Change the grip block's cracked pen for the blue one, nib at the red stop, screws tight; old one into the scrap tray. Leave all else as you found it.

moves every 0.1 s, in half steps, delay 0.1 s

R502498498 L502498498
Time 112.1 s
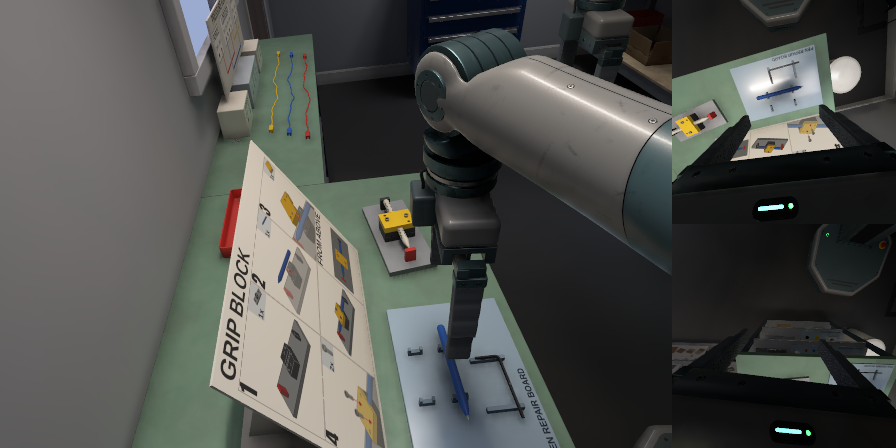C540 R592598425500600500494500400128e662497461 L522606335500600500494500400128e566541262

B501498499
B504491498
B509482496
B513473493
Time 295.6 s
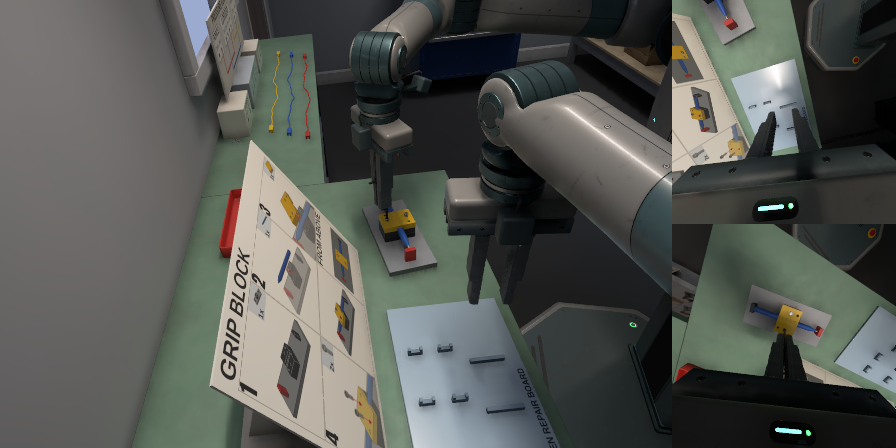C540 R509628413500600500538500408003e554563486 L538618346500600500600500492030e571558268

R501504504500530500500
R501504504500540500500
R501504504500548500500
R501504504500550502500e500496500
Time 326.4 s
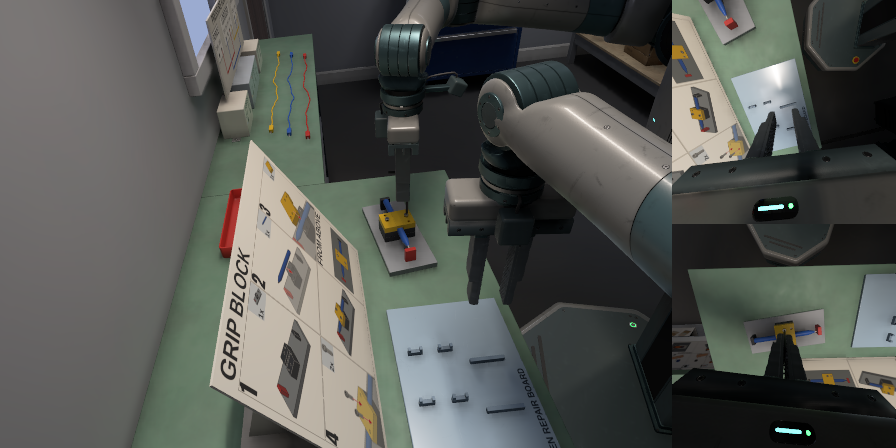C540 R519627416500600500498500400003e555561493 L538618346500600500600500492030e571558268

R505498493500360502500e497508491
R507498493500360500500e497508491
R509498495500362500500e497512493
R511498498500362500500e498514498
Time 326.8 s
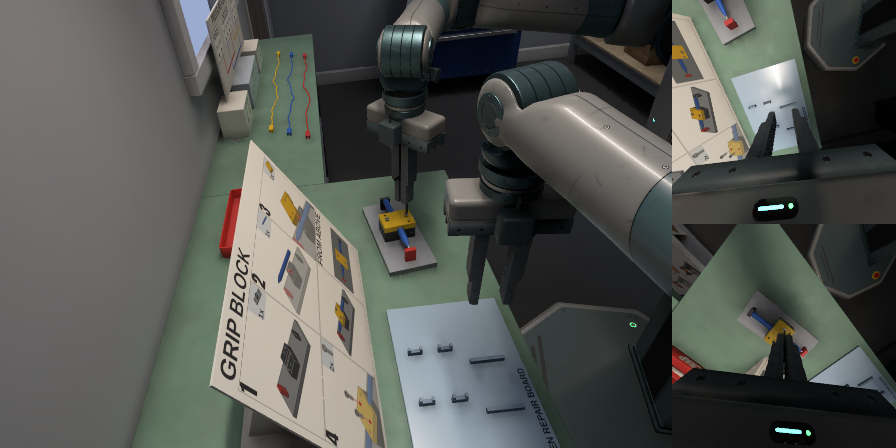C540 R519627415500600500574500433003e555563492 L538618346500600500600500492030e571558268

R510498500500362502500e498510498
R512498500500360502500
R512498502500360500500
R512498504500360500500
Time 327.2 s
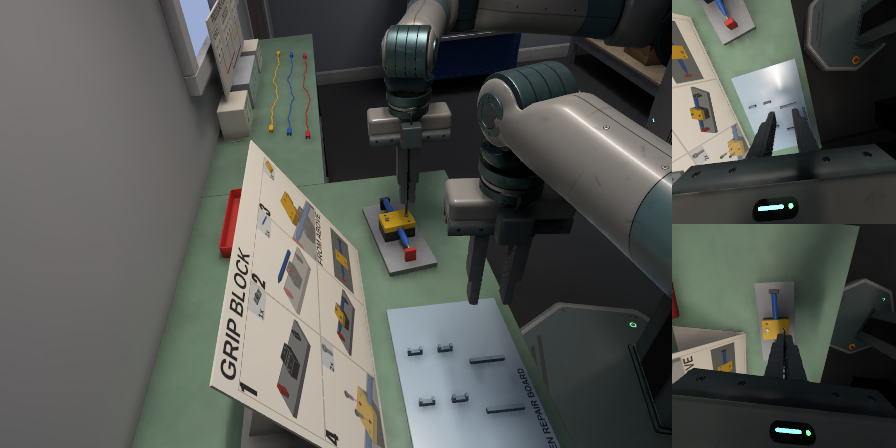C540 R521627414500600500599500510003e555565492 L538618346500600500600500492030e571558268

R509498506500362500500e500508502
R509498508500362502500
R507498509500362502500
R507498509500362500500
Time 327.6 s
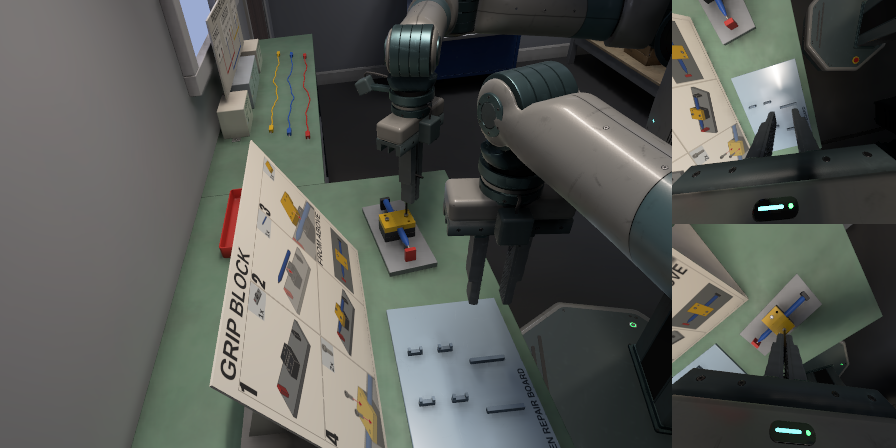C540 R522627415500600500558500581003e555566493 L538618346500600500600500492030e571559268

R504498511502362500500e501508506
R503498509500362500500e500504502
R503500509500382500500
R501502506500410500500
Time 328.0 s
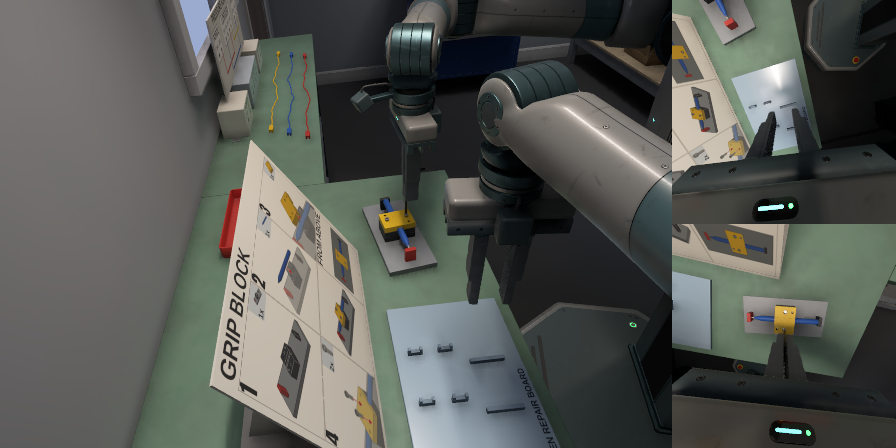C540 R522627416500600500479500598003e555568495 L538618346500600500600500492030e571558268

R501506504500448500500
R502508502500476500500
R502508500
hold
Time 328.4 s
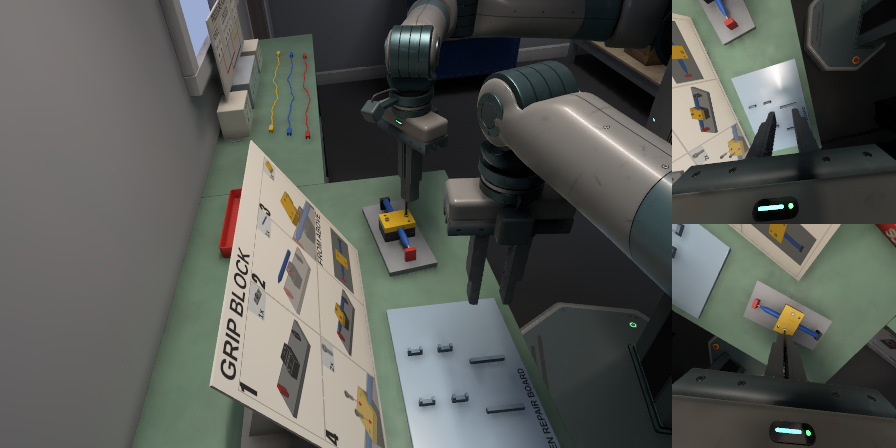C540 R522628417500600500450500587003e555569495 L538618346500600500600500492030e571558268

hold
R504500501500522500500
R504498499500548500500
R505498497500584500500
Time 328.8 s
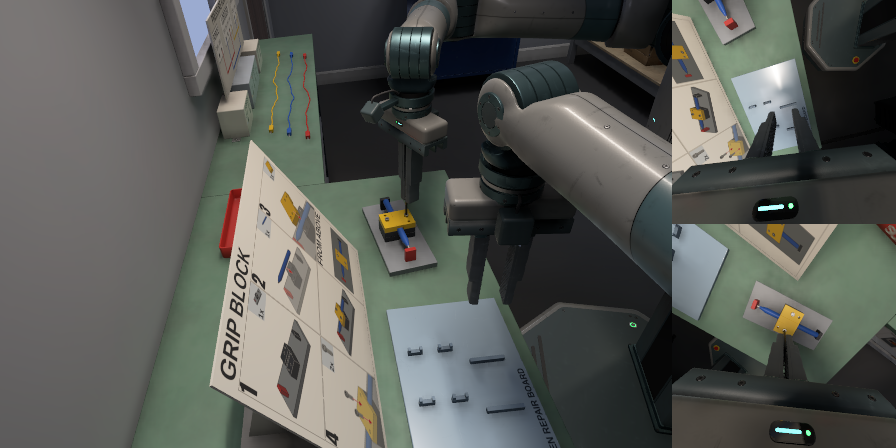C540 R522628417500600500455500589003e555569495 L538618346500600500600500492030e571558268

R503498494500612500500e498496489
R503498492500630500500
R501498492500636500500
R499498494500638500500e499492492
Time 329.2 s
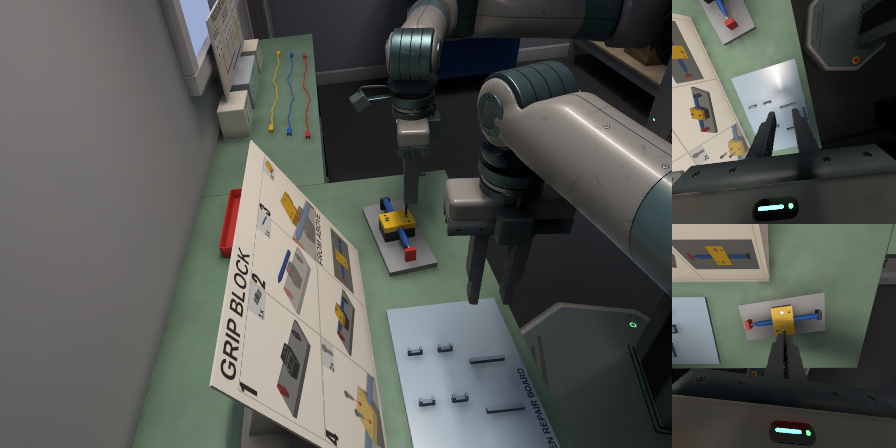C540 R522628416500600500520500598003e555569494 L538618346500600500600500492030e571558268

R499498496500638500500
R497498495500638500500
R496498497500638500500
R494498499500638500500e501492496
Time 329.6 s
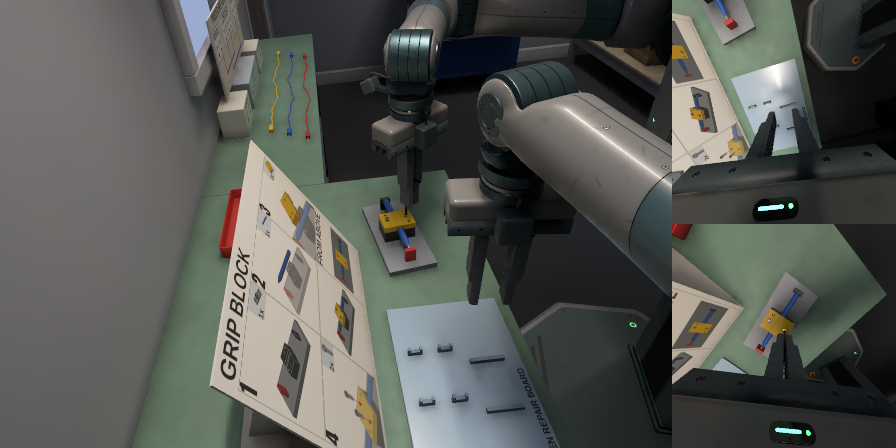C540 R522628414500600500586500550003e554567493 L538618346500600500600500492030e571558268

R494498501500638502500
R495498503500638500500
R495498505500638500500
R495498507500640500500e500494498
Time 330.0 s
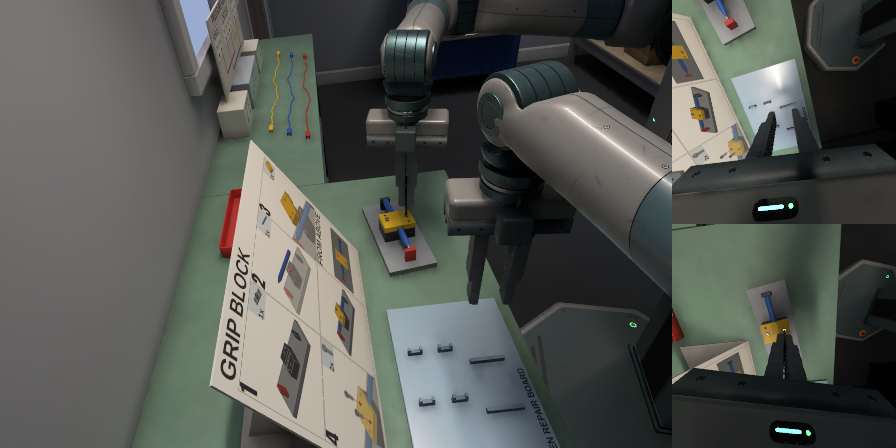C540 R520628414500600500595500470003e555566492 L538618346500600500600500492030e571558268

R497498508500640500500e500490498
R498498510500638500500e500488498
R500498510500634498500e500490498
R500498510500620498500e500492498
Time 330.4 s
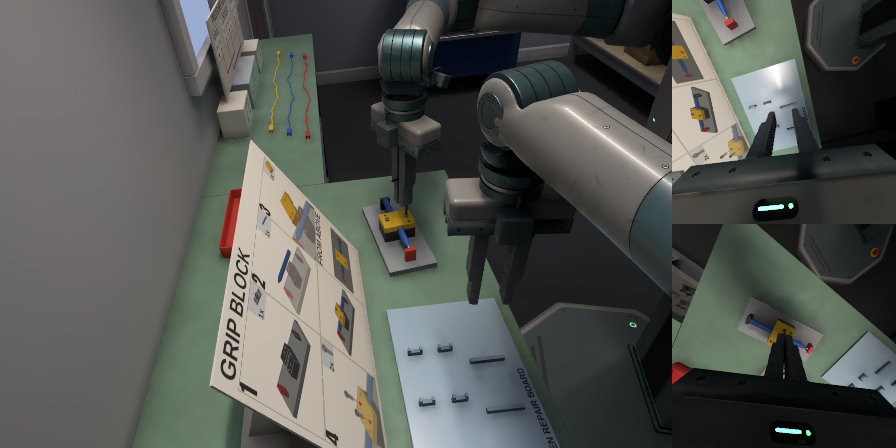C540 R519628415499600500541500409003e555564493 L538618346500600500600500492030e571558268

R503498509500602498500e500492498
R503498507500580500500
R505498505500562500500
R505498505500550500500
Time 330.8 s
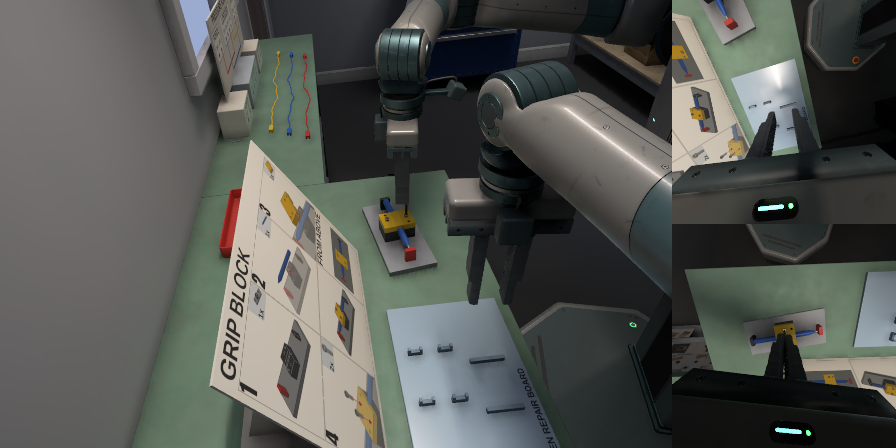C540 R519628416500600500482500402003e555563493 L538618346500600500600500492030e571558268

R503498505500546500500
R505498505500546500500
R505498505500546500500
R505498505500546500500
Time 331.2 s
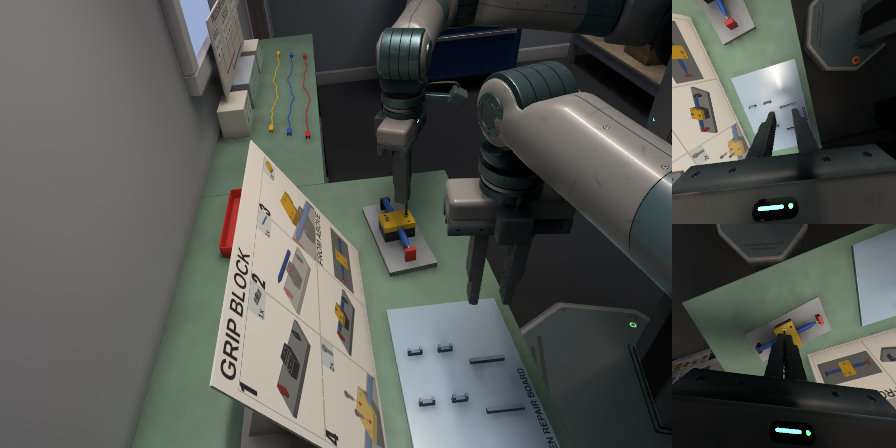C540 R519628417499600500455500411003e555562494 L538618346500600500600500492030e571558268

R505498505500546500500
R506498503500548500500
R506498503500548500500
R506498503500548500500e500494498
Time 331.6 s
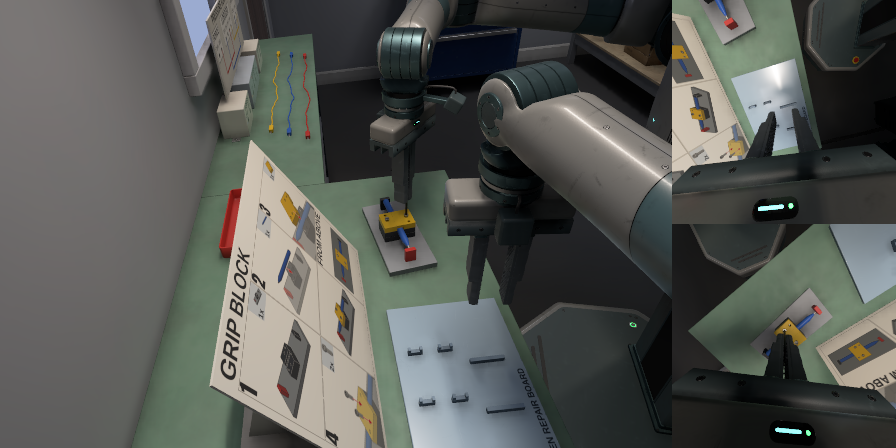C540 R519628417499600500432500427004e555562495 L538618346500600500600500492030e571558268

R506498503500546500500
R506498503500536500500
R504498503500526500500
R504498503500520500500
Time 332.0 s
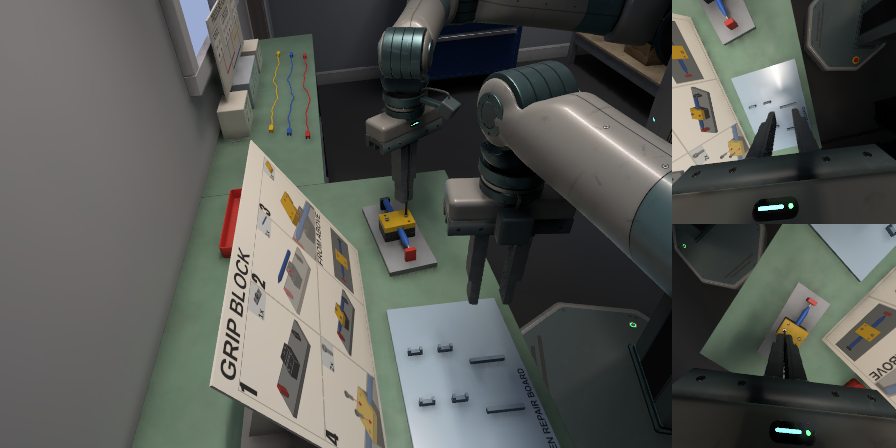C540 R520628418500600500416500446004e556561495 L538618346500600500600500492030e571558268

R504498503500518500500
R504498503500518500500
R504498503500518500500
R504498503500518500500
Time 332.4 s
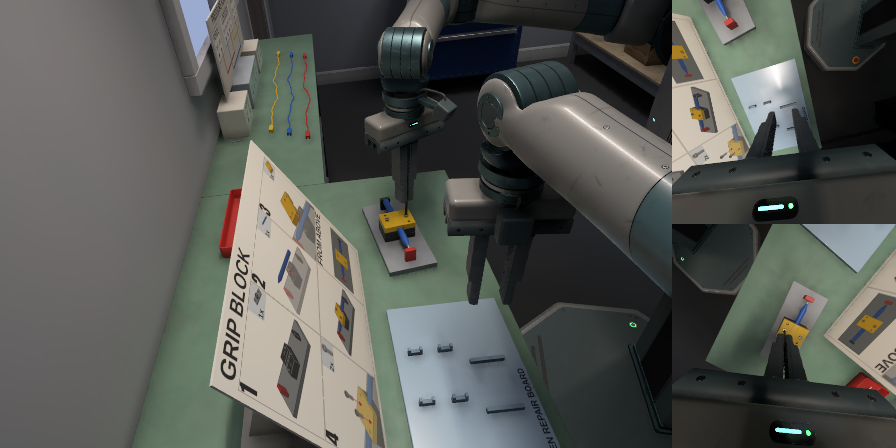C540 R520628418500600500411500454004e556561495 L538618346500600500600500492030e571558268

R504498503500518500500
R504498503500518500500
R504498503500518500500
R504498501500518500500
